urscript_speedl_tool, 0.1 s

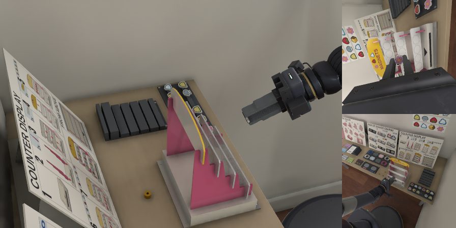R 186 621 735, -86 48 -16, 44 87 23, 22. Base. Camera 788, 2 65 76, 100 -3 0

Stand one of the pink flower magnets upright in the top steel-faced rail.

speedl(in_tool([-0.160, -0.058, 0.078, 0.72, -0.21, 0.12]), a=5)
rq_move(215)
set_base([0.000, 0.000, 0.00])
